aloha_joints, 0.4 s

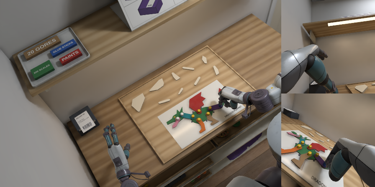R joints 57 77 -91 138 -10 -57 99, 475 -263 47, 31 9 -95, 95 -1 31, 0, tips 30 54 100, 26 61 154, 8 54 93. L joints 5 32 0 112 -69 11 125, 658 269 168, 74 -54 -40, -53 -9 -85, 119, tips 22 14 152, 30 -130 154, 6 -130 154. Torso joints 555. Base. Camera 27 432 1402, 50 -27 -83, -65 -74 -16
[0.080, 0.559, -0.001, 1.955, -1.203, 0.186, 2.183, 1.00, 0.022, 0.014, 0.152, 0.030, -0.130, 0.154, 0.006, -0.130, 0.154, 0.996, 1.346, -1.580, 2.400, -0.174, -0.995, 1.725, 0.00, 0.030, 0.054, 0.100, 0.026, 0.061, 0.154, 0.008, 0.054, 0.093, 0.555, 0.000, 0.000, 0.000]

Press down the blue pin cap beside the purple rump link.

[0.084, 0.563, -0.003, 1.957, -1.204, 0.183, 2.186, 1.00, 0.022, 0.014, 0.152, 0.030, -0.130, 0.154, 0.006, -0.130, 0.154, 1.013, 1.426, -1.542, 2.379, -0.110, -0.894, 1.693, 0.00, 0.030, 0.055, 0.099, 0.026, 0.060, 0.154, 0.008, 0.054, 0.093, 0.555, 0.000, 0.000, 0.000]
